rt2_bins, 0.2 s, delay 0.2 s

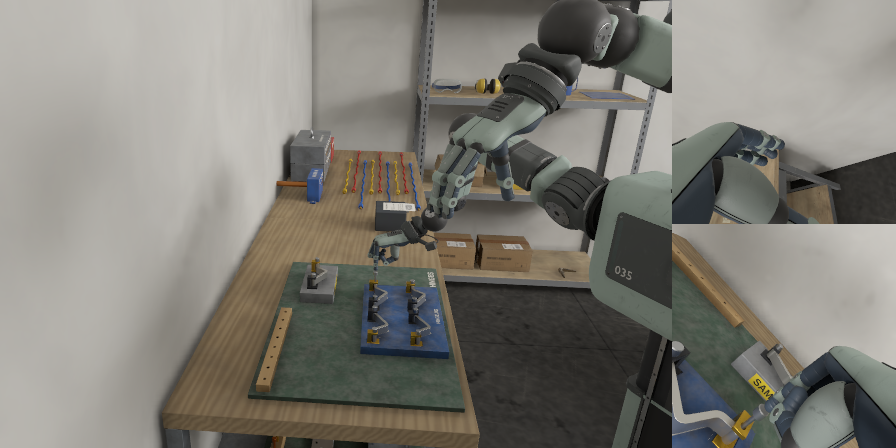R 285 -625 959, 33 -6 -94, 85 -42 33, 0, tips 18 37 68, 15 40 104, 5 37 63, -8 34 55. L 567 59 1415, 0 0 -100, -100 0 0, 81, tips 13 10 103, 18 -89 104, 3 -89 105, -11 -90 102. Base. Camera 951 507 1613, -40 -84 -38, -90 43 2

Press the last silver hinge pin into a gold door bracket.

0 126 129 124 128 128 128 255 128 128 128 128 128 128 128 128 128 128 128 128 128 128 128 128 128 128 0 128 128 128 128 128 128 128 128 128 128 128 128 128 128 128
